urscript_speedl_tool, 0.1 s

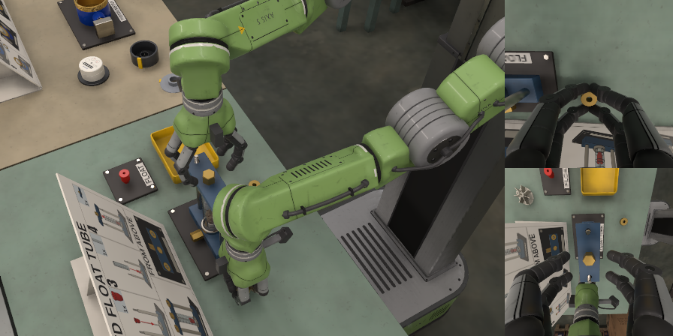R -59 734 573, 0 100 0, 88 0 48, 54, tips 18 -35 147, 18 35 147, -18 35 147, -18 -35 147. L 6 921 437, 0 100 0, 47 0 -88, 0, tips 19 7 147, 18 -7 146, -18 -6 146, -18 7 147. Base. Camera 962, 2 79 61, 100 -2 0

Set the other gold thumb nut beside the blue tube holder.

speedl(in_tool([0.000, 0.002, 0.029, 0.00, 0.00, 0.00]), a=5) # right
rq_move(145) # right
set_thumb([0.000, 0.000, 0.000]) # right
set_index([0.000, 0.000, 0.000]) # right
set_middle([0.000, 0.000, 0.000]) # right
set_ring([0.000, 0.000, 0.000]) # right
speedl(in_tool([-0.001, 0.001, 0.031, 0.00, 0.00, 0.00]), a=5) # left
rq_move(255) # left
set_thumb([0.000, 0.000, 0.000]) # left
set_index([0.000, 0.000, 0.000]) # left
set_middle([0.000, 0.000, 0.000]) # left
set_ring([0.000, 0.000, 0.000]) # left
set_base([0.000, 0.000, 0.00])
